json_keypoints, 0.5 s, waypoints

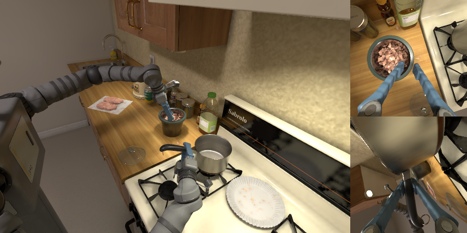R 660 -107 151, 45 89 -6, -29 8 -95, 10. L 693 138 163, 34 -7 -94, -30 -95 -5, 26. Camera 355 -623 704, 36 75 -55, 91 -42 2
{"right": {"points": [606.9, -213.9, 159.2, 664.8, -107.9, 166.0, 655.9, -105.5, 136.9]}, "left": {"points": [651.3, 146.2, 275.9, 685.5, 116.3, 162.4, 699.6, 160.5, 164.5]}}

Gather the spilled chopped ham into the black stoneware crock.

{"right": {"points": [606.5, -213.8, 160.3, 662.9, -107.4, 162.4, 657.3, -106.0, 142.9]}, "left": {"points": [591.8, 79.4, 229.3, 659.7, 54.8, 130.7, 662.0, 101.2, 131.6]}}
